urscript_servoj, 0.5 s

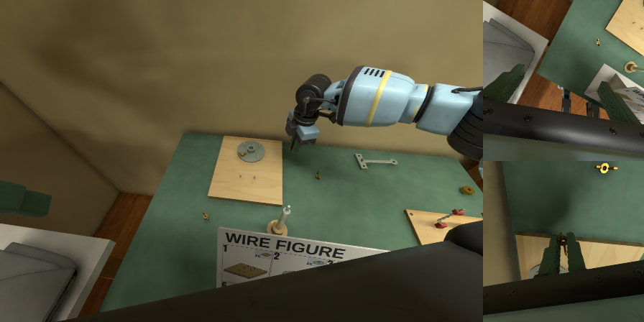R joints 117 41 -101 84 -90 77 -49, 581 -264 73, 0 1 -100, -100 -4 0, 12. L joints 136 51 -52 139 122 -114 95, 303 222 380, 25 1 -97, 0 -100 -1, 110. Torso joints 370. Base. Head -10 52. Camera 201 -13 532, 61 -11 -79, -17 -98 0
servoj([2.0434, 0.7120, -1.7636, 1.4576, -1.5762, 1.3417, -0.8568]) # right
rq_move(228) # right
servoj([2.3710, 0.8972, -0.9147, 2.4274, 2.1306, -1.9866, 1.6539]) # left
rq_move(0) # left
set_torso([0.370])
set_base([0.000, 0.000, 0.0000])
set_head([-0.1736, 0.9069])

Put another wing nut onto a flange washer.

servoj([1.9978, 0.4378, -1.7412, 1.2714, -1.5908, 1.3437, -0.9285]) # right
rq_move(255) # right
servoj([2.3728, 0.8960, -0.9140, 2.4268, 2.1317, -1.9865, 1.6552]) # left
set_base([0.000, 0.000, -0.0001])
